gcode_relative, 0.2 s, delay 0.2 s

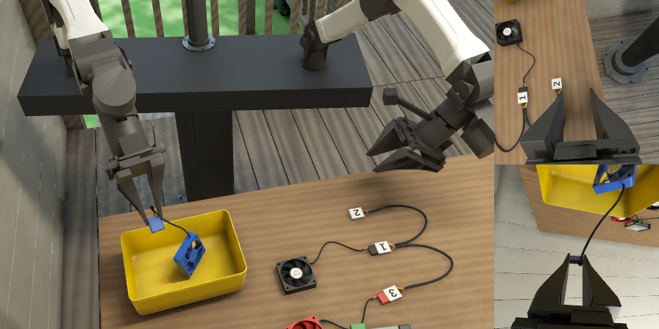R 645 -47 183, 77 33 -54, -39 92 0, 20. L 469 357 107, 4 -55 -83, -100 -9 1, 40. Camera 1116 80 808, -68 3 -74, 4 100 0

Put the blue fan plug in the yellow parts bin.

T1 G91 G1 X-3.3 Y-17.9 Z-15.8 A-1.3 B2.2 C-1.1 S10.0
